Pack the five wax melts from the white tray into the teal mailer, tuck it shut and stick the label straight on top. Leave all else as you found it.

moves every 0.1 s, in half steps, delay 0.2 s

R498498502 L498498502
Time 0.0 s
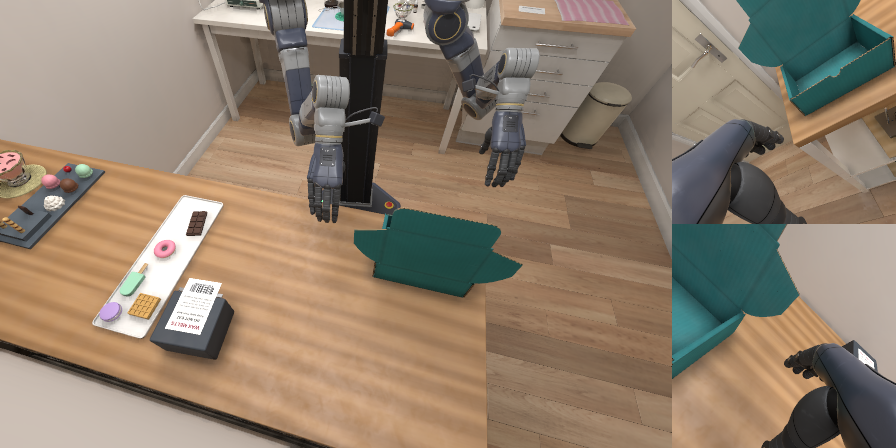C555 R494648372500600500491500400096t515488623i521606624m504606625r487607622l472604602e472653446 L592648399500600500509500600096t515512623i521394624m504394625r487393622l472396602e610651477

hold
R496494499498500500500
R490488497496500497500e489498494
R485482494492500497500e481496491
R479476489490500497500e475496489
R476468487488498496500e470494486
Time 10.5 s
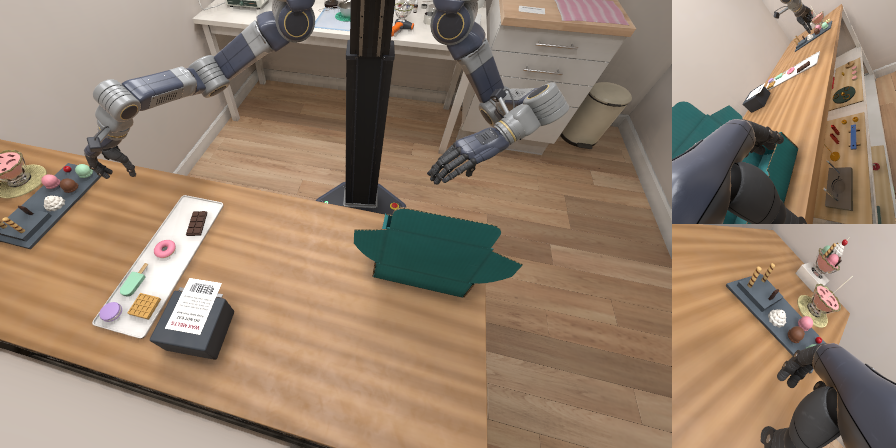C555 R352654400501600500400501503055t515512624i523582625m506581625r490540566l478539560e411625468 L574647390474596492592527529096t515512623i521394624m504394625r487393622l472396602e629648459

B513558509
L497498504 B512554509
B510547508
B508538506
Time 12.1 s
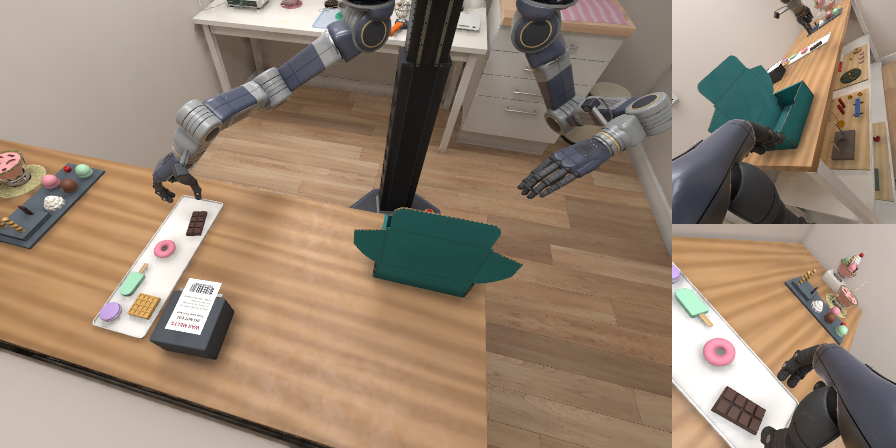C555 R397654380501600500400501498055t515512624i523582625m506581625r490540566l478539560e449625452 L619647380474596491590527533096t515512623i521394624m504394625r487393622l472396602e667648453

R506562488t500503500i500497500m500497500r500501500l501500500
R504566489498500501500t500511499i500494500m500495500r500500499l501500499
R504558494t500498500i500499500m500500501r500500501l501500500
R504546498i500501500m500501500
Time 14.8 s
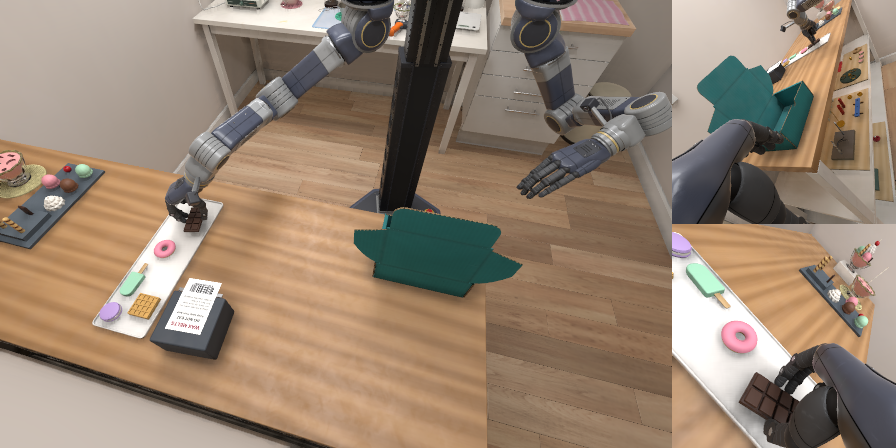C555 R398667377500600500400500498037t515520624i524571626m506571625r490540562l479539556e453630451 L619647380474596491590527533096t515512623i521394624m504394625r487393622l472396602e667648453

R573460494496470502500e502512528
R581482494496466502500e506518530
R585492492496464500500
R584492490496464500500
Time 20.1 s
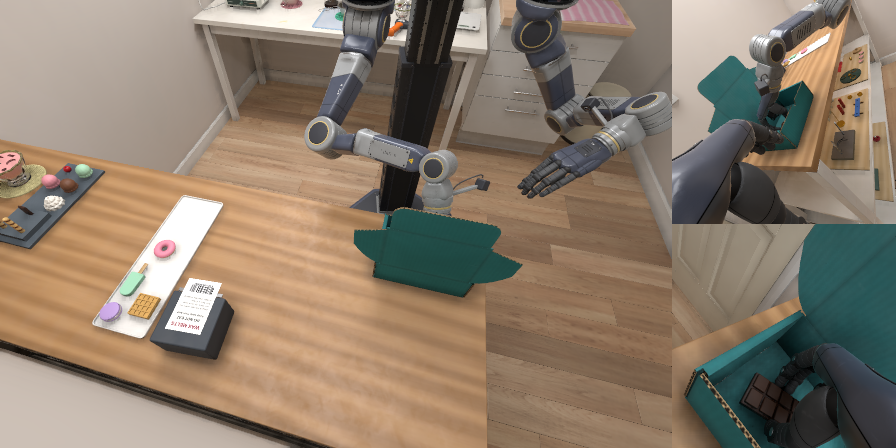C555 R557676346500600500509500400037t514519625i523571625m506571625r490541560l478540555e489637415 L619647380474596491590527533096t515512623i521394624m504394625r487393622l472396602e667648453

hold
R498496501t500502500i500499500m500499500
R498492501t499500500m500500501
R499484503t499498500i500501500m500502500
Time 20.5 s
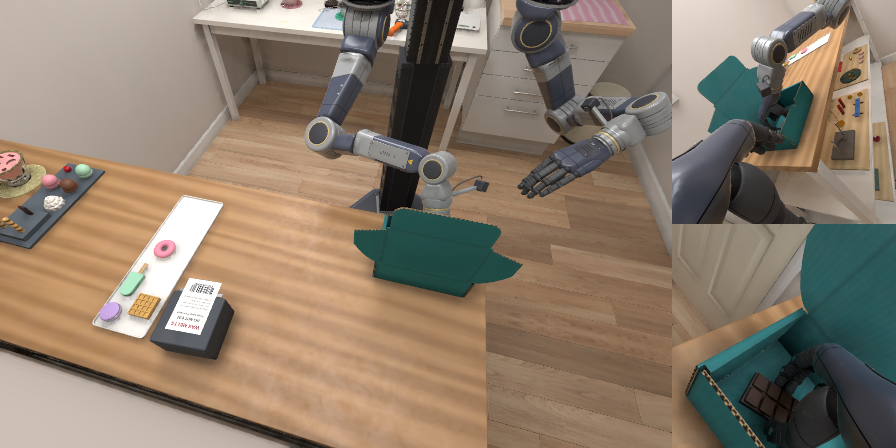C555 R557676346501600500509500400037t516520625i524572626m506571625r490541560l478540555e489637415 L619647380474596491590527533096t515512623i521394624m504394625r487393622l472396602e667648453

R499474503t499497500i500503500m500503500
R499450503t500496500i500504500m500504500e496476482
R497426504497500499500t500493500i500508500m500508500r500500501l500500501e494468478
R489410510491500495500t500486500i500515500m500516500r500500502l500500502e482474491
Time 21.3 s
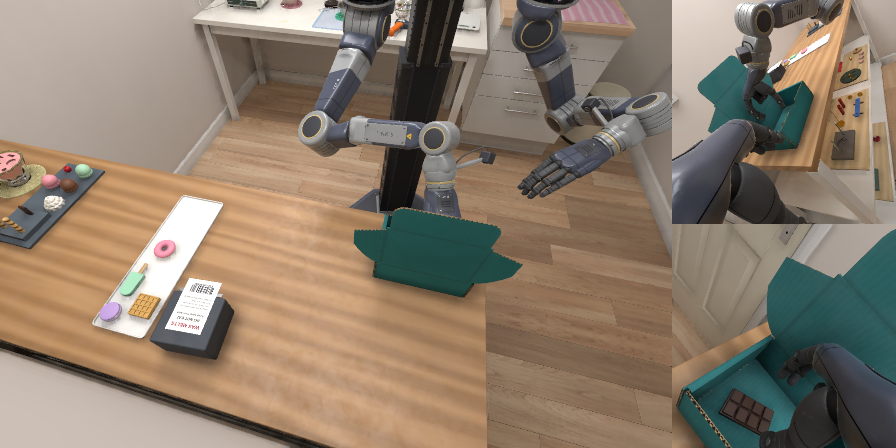C555 R553653348504600493509493401069t514505625i524588626m506589626r490541562l478540557e481632415 L619647380474596491590528533096t515512623i521394624m504394625r487393622l472396602e667648453

R401494539496500497500i500501500r500500502e440526582
R403498538496500497500l501500501e450524589
R403498538496500497500r500500502e456522592
R401498535497500499500r500499501e464518591
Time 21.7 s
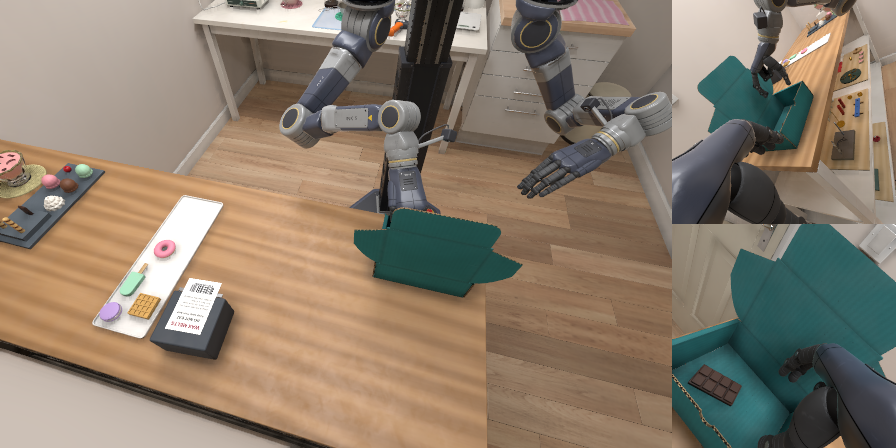C555 R532650356508599487508487401072t514504625i524590626m506590626r490541565l478540558e467638433 L619647380474596491590527533096t515512623i521394624m504394625r487393622l472396602e667648453

R400498528497502499500l500499501e474512584
R400500518500506500500e479504570
R399502507502510499500e481496553
R398502496503512501500
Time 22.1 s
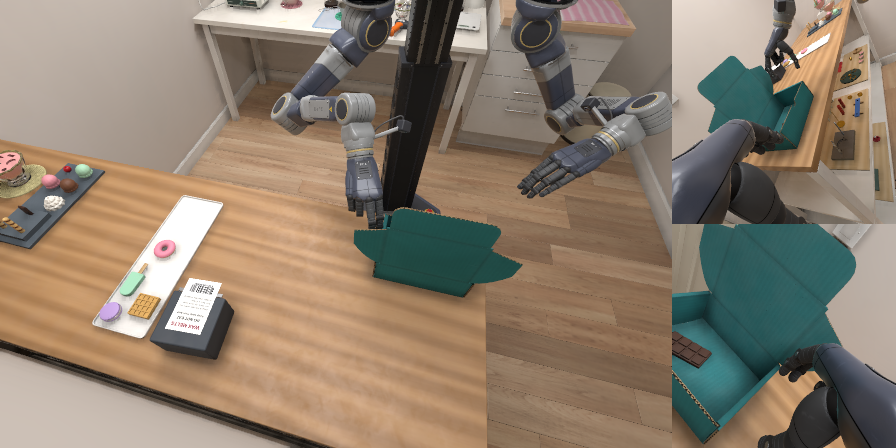C555 R510650362509598485507484402072t514504625i524590626m506590626r490540566l479539560e461641452 L619647380474596491590527533096t515512623i521394624m504394625r487393622l472396602e667648453

R398502487505516502500
R400504482505516502500
R402504481505516502500e482478500
R399504480505518502500e480474496
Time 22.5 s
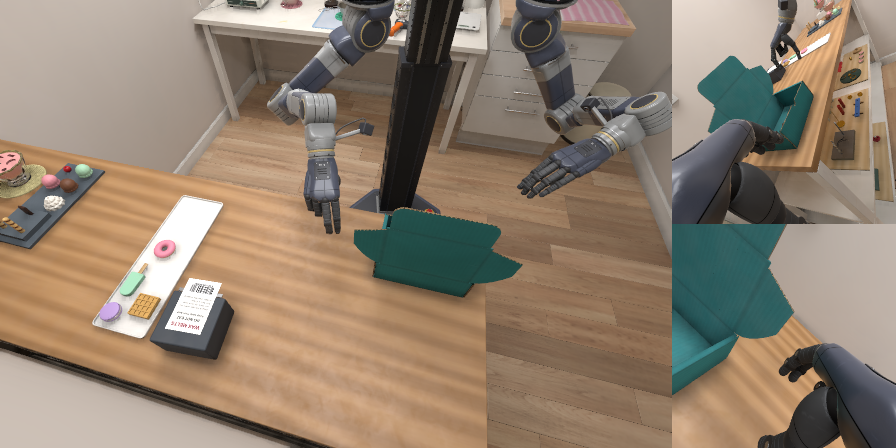C555 R488651360507599487497487401072t514504625i524590626m506590626r490540566l478539560e457639457 L619647380474596491590527533096t515512623i521394624m504394625r487393622l472396602e667648453

R399504480505518502500e483476493
R400504482505518502500e485476487
R402504481506518504500e485474483
R402504481505516502500e486474480
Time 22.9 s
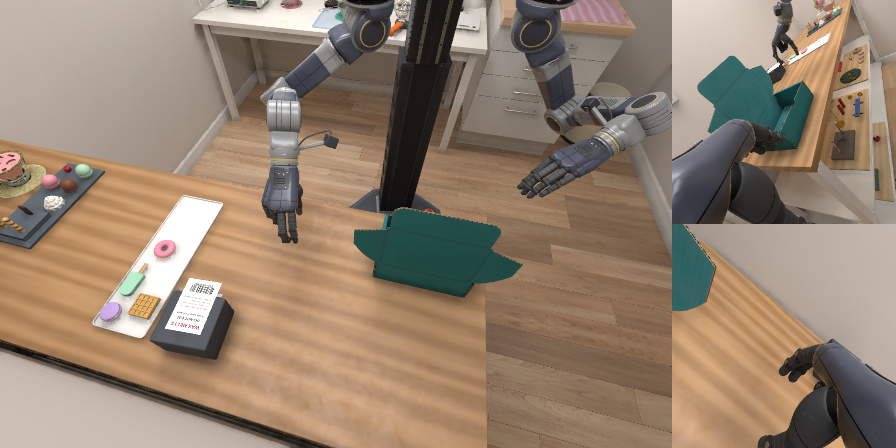C555 R465652355505599491484492402072t514504625i524590626m506590626r490540566l478539560e453633456 L619647380474596491590527533096t515512623i521394624m504394625r487393622l472396602e667648453

R402504481505516502500e487472477
R400504482505518502500e490470474
R402504481504518505500e491468469
R404504480504516505500e491466464
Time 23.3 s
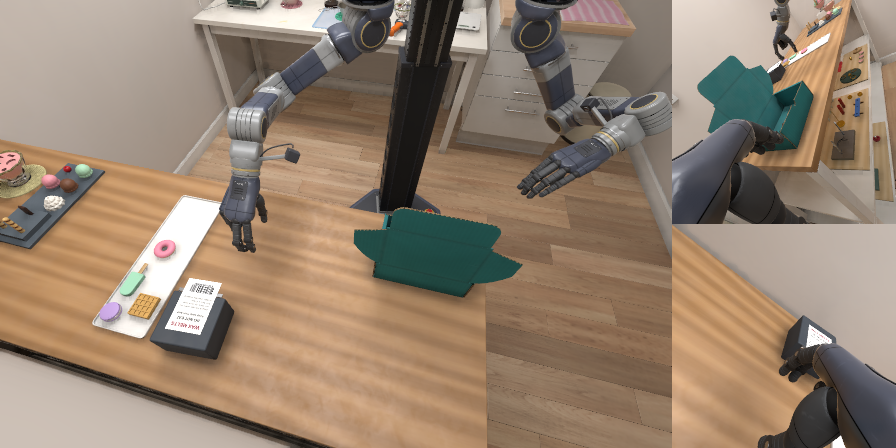C555 R443653350503600495472496404072t514504625i524590626m506590626r490540566l478539560e450627451 L619647380474596491590527533096t515512623i521394624m504394625r487393622l472396602e667648453

R408504480504516503500
R424502486504514503500
R446500490504510503500
R471498496
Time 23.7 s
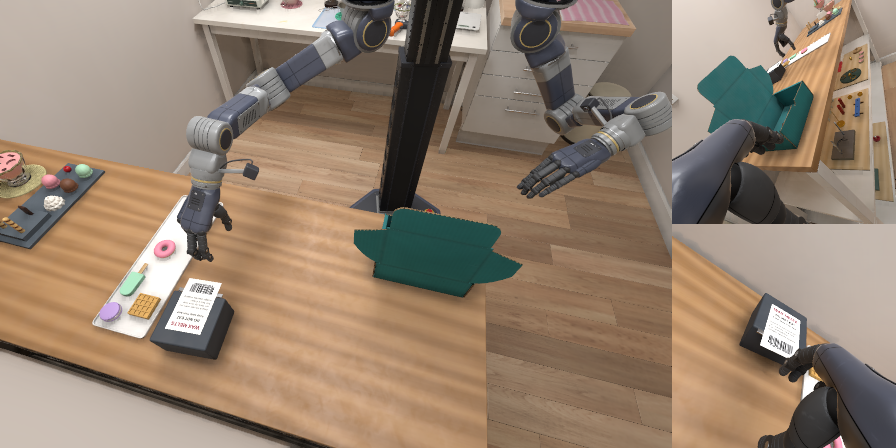C555 R422655345501600499460500408072t514504625i524590626m506590626r490540566l478539560e449620443 L619647380474596491590527533096t515512623i521394624m504394625r487393622l472396602e667648453

hold
hold
hold
hold
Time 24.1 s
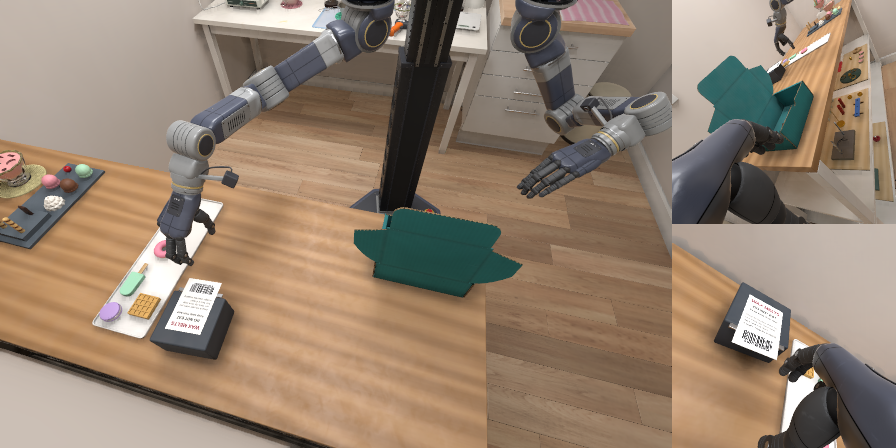C555 R416655344500600500457500410072t514504625i524590626m506590626r490540566l478539560e450618441 L619647380474596491590527533096t515512623i521394624m504394625r487393622l472396602e667648453

hold
R503498501
R505498502
hold
hold
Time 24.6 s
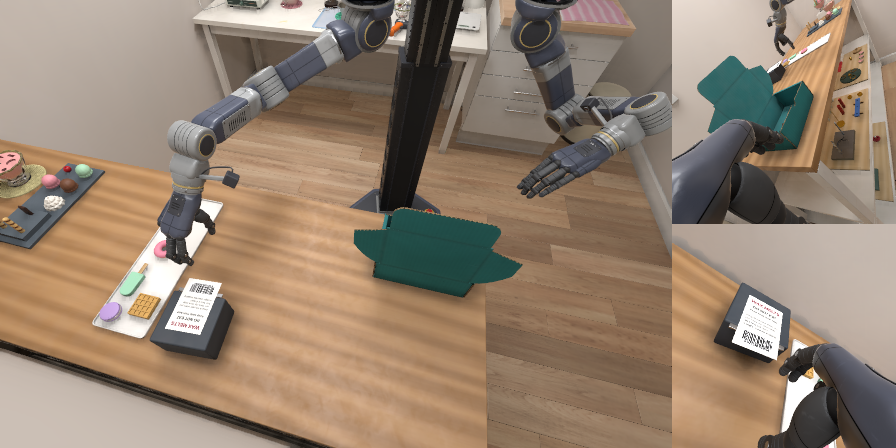C555 R417655344500600500457500410072t514504625i524590626m506590626r490540566l478539560e450618441 L619647380474596491590527533096t515512623i521394624m504394625r487393622l472396602e667648453

hold
B500497501
B499490504
B498479509
B497468513
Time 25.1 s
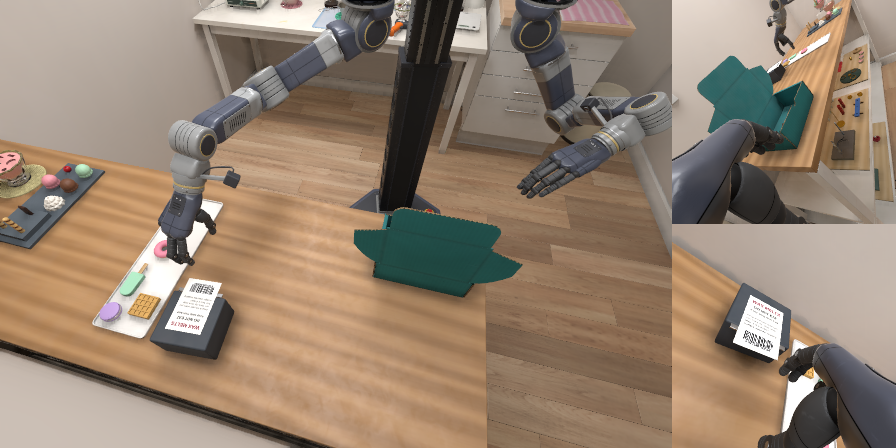C555 R417654344500600500457500410072t514504625i524590626m506590626r490540566l478539560e448618441 L619647381474596491590528533096t515512623i521394624m504394625r487393622l472396602e665648454

B496459517
B495451520
B495445522
B495441524
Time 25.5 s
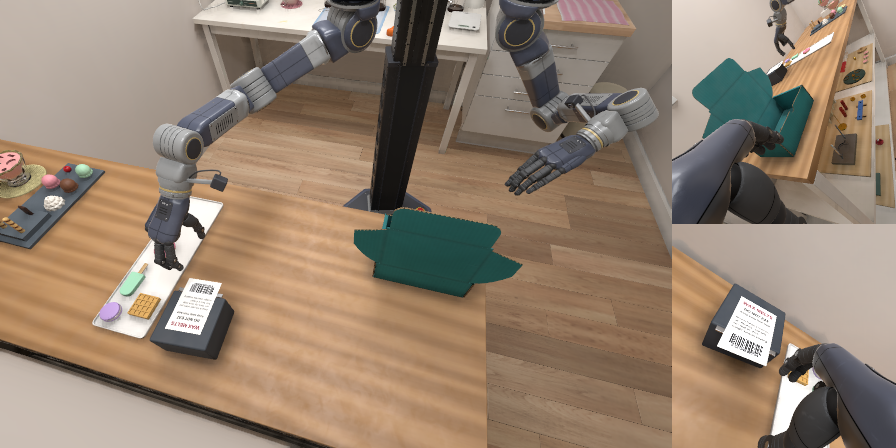C555 R408655339500600500461500408072t514504625i524590626m506590626r490540566l478539560e433618437 L608647385475596489589528537096t515512623i521394624m504394625r487393622l472396602e649648461

R500500500 B495439525
B495439525
B495442524
B495446522
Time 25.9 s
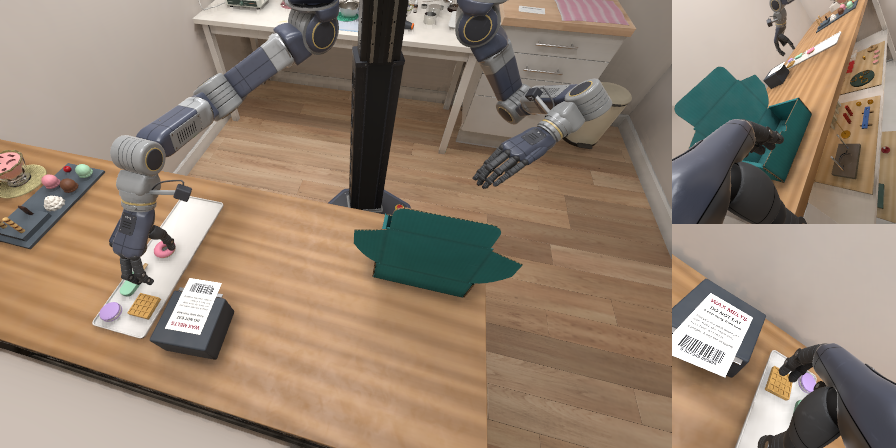C555 R393655330500600500468500405072t514504625i524590626m506590626r490540566l478539560e411618429 L589647391476596488586527543096t515512623i521394624m504394625r487393622l472396602e624648469

B495452520
B496460517
B497470513
B498481508
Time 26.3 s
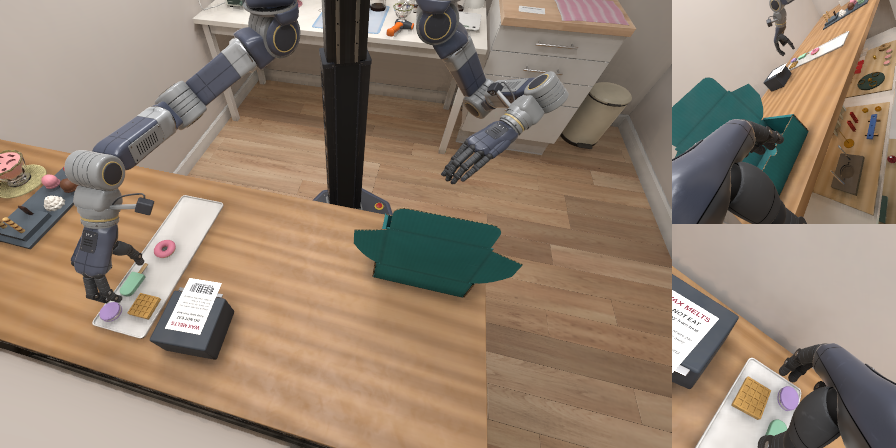C555 R380655321500600500475500403072t514504625i524590626m506590626r490540566l478539560e393618422 L572647395477596486583527549096t515512623i521394624m504394625r487393622l472396602e604648476

B499491503
hold
hold
hold
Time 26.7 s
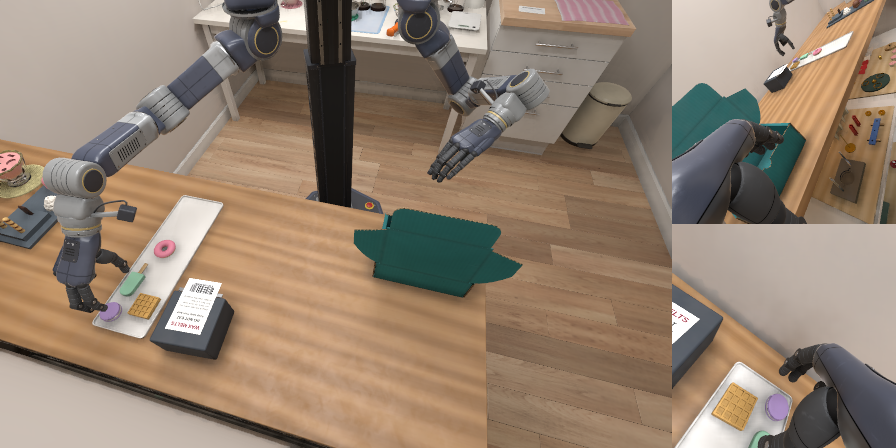C555 R377655318500600500477500403072t514504625i524590626m506590626r490540566l478539560e389618420 L567647396477596486582527551096t515512623i521394624m504394625r487393622l472396602e599648477

hold
R506522499t501501500i500499500m500498500
R517544496t501503500l500500499
R526560496t501514500i499494500m500493499r500501498l501501498 L502500501
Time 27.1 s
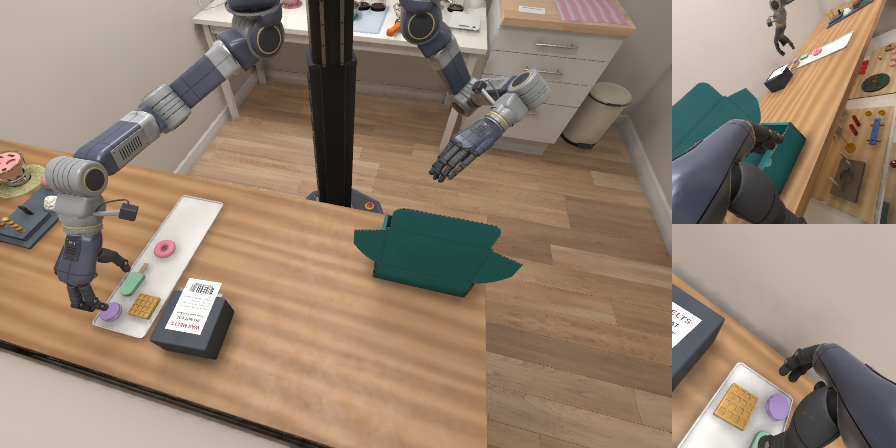C555 R377655318500600500477500403072t514504625i524590626m506590626r490540566l478539560e389619420 L567647396477596486582527551096t515512623i521394624m504394625r487393622l472396602e599648477

R523562494t500503500i500499500m500498500r499500500l501500500
R516556498t500498500m500501500r500500501
R508546500l500500501
R504540501
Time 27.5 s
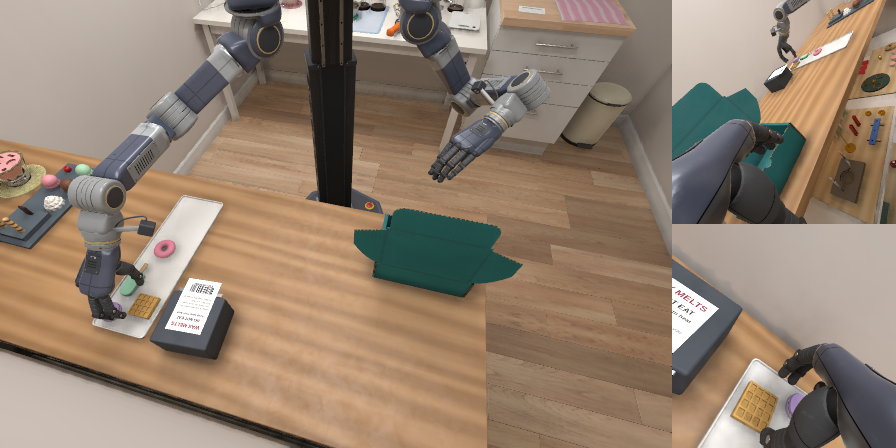C555 R382669317500600501477501403060t515511625i523587626m506586625r490540565l479539559e393625420 L567647396477596486582527551096t515512623i521394624m504394625r487393622l472396602e599648477

R500532502
R500516502
R501504504500498500500
hold
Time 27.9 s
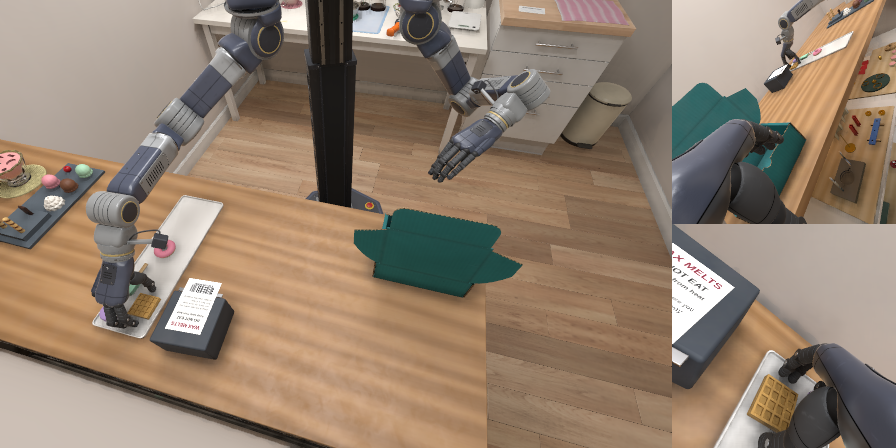C555 R382676316500600500477500403067t515506625i524588626m506588625r490540566l479539560e395628420 L567647396477596486582527551096t515512623i521394624m504394625r487393622l472396602e599648477

hold
Rt500503500i500497500m500496501
Ri500496500m500495501
Rm500495500
Rt500503500i500496500m500495500
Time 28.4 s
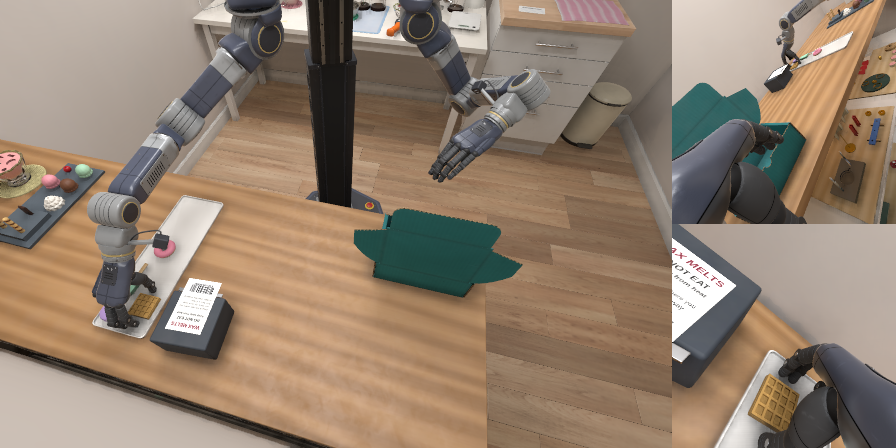C555 R382676316500600500478500403064t515508625i524586626m506587626r490540566l479539560e395628420 L567647396477596486582527551096t515512623i521394624m504394625r487393622l472396602e599648477

Rt500503500i500496500m500495500
Rt500503500i500496500m500495500
Rt500504500i500495500m500495500
Ri500495500m500495500
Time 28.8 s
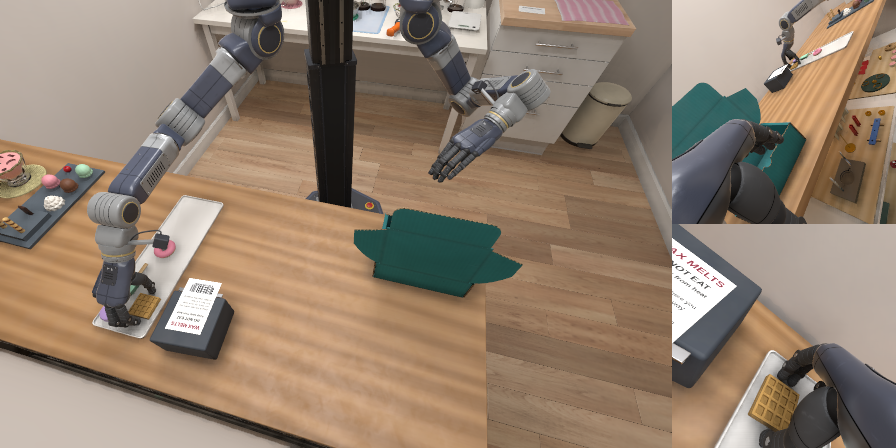C555 R382676316500600500478500403058t515509625i524582626m506582625r490540566l479539560e395628420 L567647396477596486582527551096t515512623i521394624m504394625r487393622l472396602e599648477

Rt500504500i500495500m500495500
Rt500504500i500495500m500495500
Rt500504500i500494500m500495500
Rt500499500i500494500m501500500
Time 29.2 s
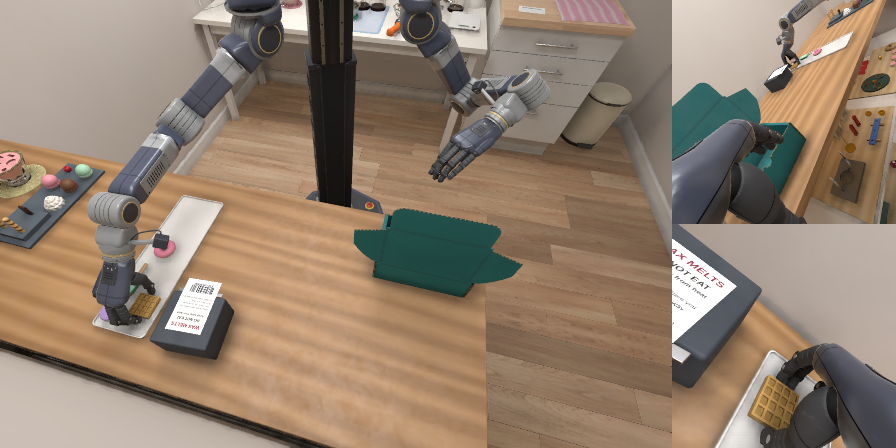C555 R382676316500600500478500403051t515511625i524577626m506576625r490540566l479539560e395628420 L567647396477596486582527551096t515512623i521394624m504394625r487393622l472396602e599648477

Ri500497500m500501500
Rt500505499m500498499r500500499l500500499
Rr500500497l500500497
R499492504t500506499i499497499m500497499e494490500
R499478504t500505500i499496499m500497500r500500497
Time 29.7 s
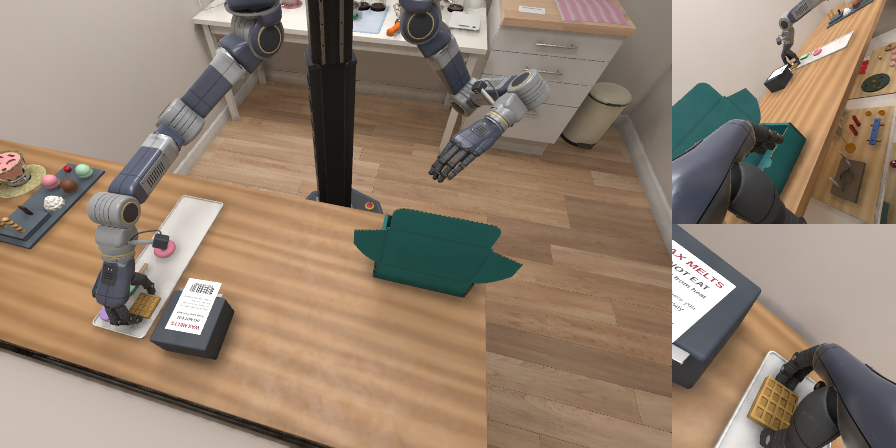C555 R382676316500600499478499403050t515511624i524576626m506576625r490540566l479539559e395628420 L567647396477596486582527551096t515512623i521394624m504394625r487393622l472396602e599648477

R500450502r500501498l500501498
R507430504500500498500r500501498
R528422512496498493500
R551426522492494485500
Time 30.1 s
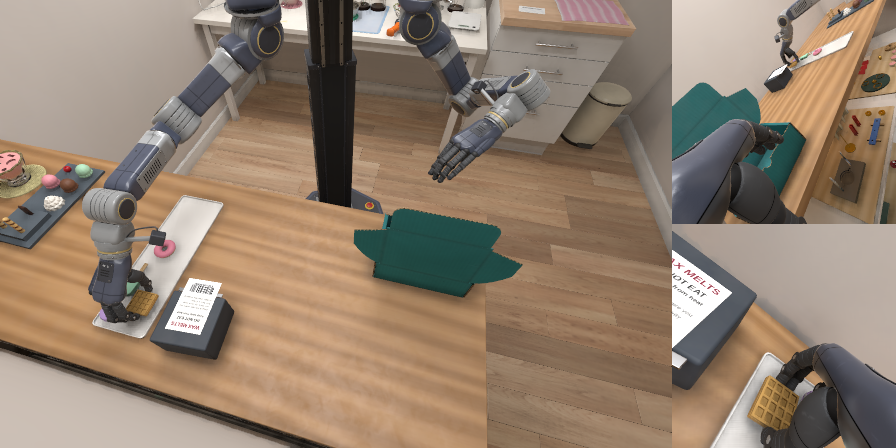C555 R382669317500600500478500403049t515511624i523575625m506575625r490541562l478540556e392624420 L567647396477596486582527551096t515512623i521394624m504394625r487393622l472396602e599648477

R571442530489492480500e489514532
R585460535488490476500e496526534
R594470536488488476500e504534532
R596474536488488478500e509536529
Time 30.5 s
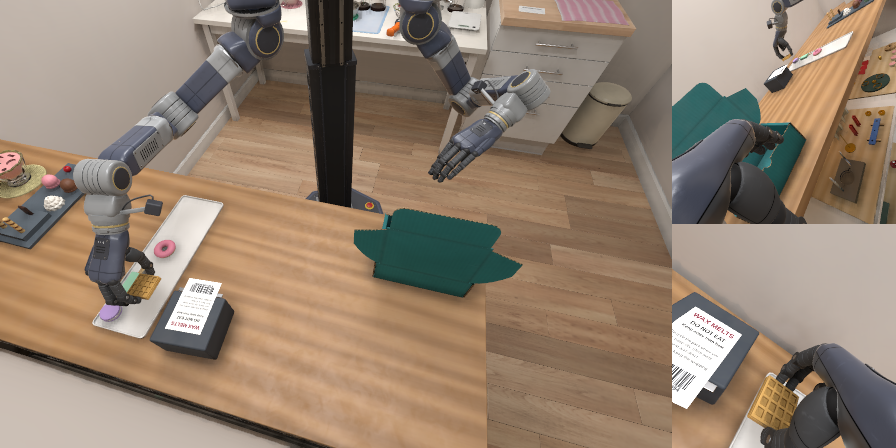C555 R395655321512599494482496402049t515511624i523575625m506575625r490541561l478540555e390627427 L567647396477596486582527551096t515512623i521394624m504394625r487393622l472396602e599648477

R597480536490486484500
R596484536493486489500
R598488537495486495500
R598492537494486500500e515522509
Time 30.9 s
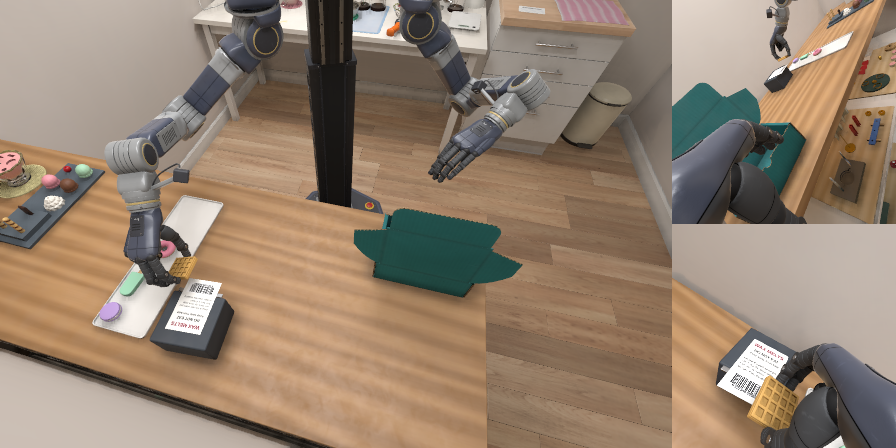C555 R417650329526596487490490401049t515511624i523575625m506575625r490541561l478540555e393635433 L567647396477596486582527551096t515512623i521394624m504394625r487393622l472396602e599648477

R598494537494486501500e514516505
R598494537497484503500e516514496
R600496537497484505500e517514492
R600498537495484505500e517510485
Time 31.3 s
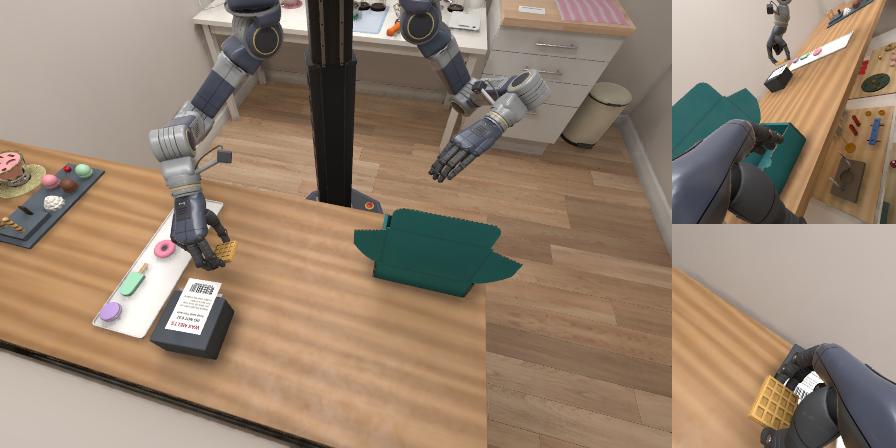C555 R438648337528595486501485401049t515511624i523575625m506575625r490541561l478540555e396640434 L567647396477596486582527551096t515512623i521394624m504394625r487393622l472396602e599648477

R600498537496484507500e518508481
R600500539496484509500e520504472
R598502539497484511500e522502466
R598500537497484511500e527498458
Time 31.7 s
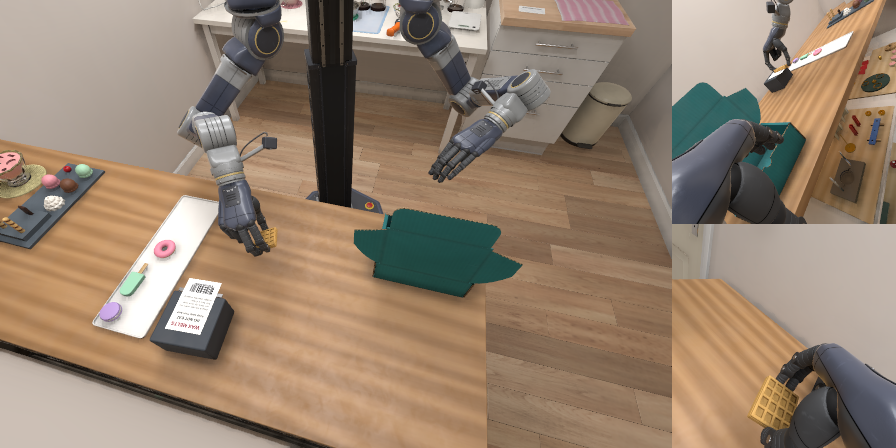C555 R460648345524596486514483402049t515511624i523575625m506575625r490541561l478540555e400642430 L567647396477596486582527551096t515512623i521394624m504394625r487393622l472396602e599648477

R598500537496486509500e532494453
R598502537496486509500e535492450
R598502537497484511500e542490444
R600502537497484511500e551486440
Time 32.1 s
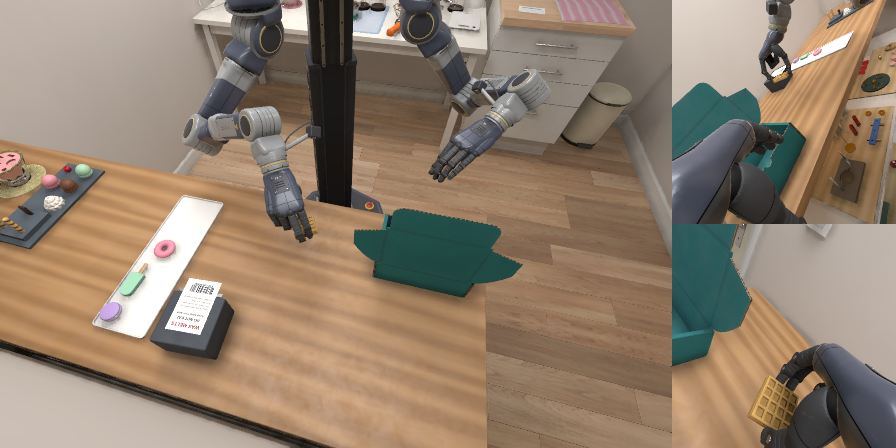C555 R482649354518597486526481405049t515511624i523575625m506575625r490541561l478540555e407641421 L567647396477596486582527551096t515512623i521394624m504394625r487393622l472396602e599648477

R602502528496486509500e559482438
R601502518498488509500e569478437
R602502503500492506500e578474439
R600504489501494504500e583472444
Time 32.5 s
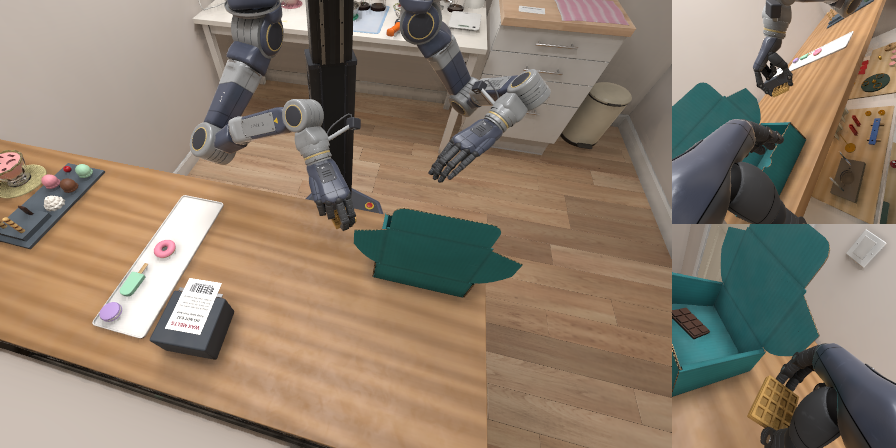C555 R504650361511598485538482409049t515511624i523575625m506575625r490541561l478540555e420637407 L567647396477596486582527551096t515512623i521394624m504394625r487393622l472396602e599648477

R599506477503496503500e585470452
R597506468e589468461 L499498502
R596504464502500501500e589466470
R594504464504500501500e591466477
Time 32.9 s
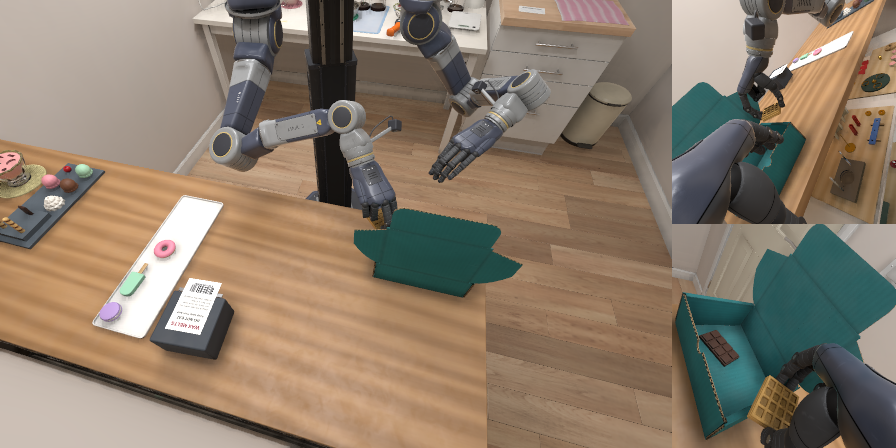C555 R526651358508599487542485411049t515511624i523575625m506575625r490541561l478540555e440630396 L567647396477596486582527551096t515512623i521394624m504394625r487393622l472396602e599648477

R592504465e591466486
R588506464502500500500e589464492
R571504470502500500500
R550502479502500500500
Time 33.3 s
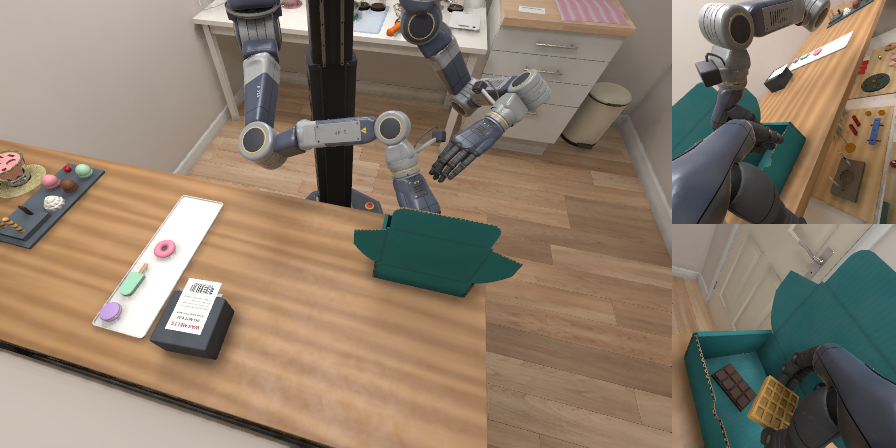C555 R548653350506599490543488410049t515511624i523575625m506575625r490541561l478540555e460622393 L568647396477596486582527551096t515512623i521394624m504394625r487393622l472396602e599648477

R524500490
R503498495
hold
hold
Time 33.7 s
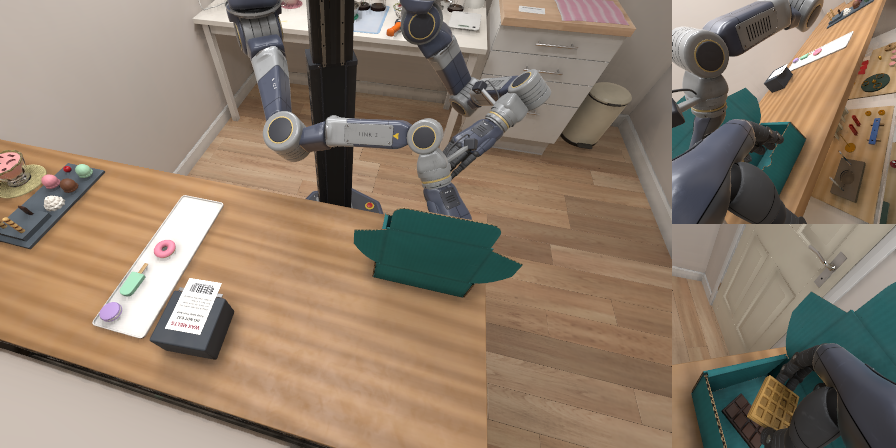C555 R558653347505600492543490410049t515511624i523575625m506575625r490541561l478540555e468619394 L568647396477596486582527551096t515512623i521394624m504394625r487393622l472396602e599648477

hold
hold
hold
R494498501
hold
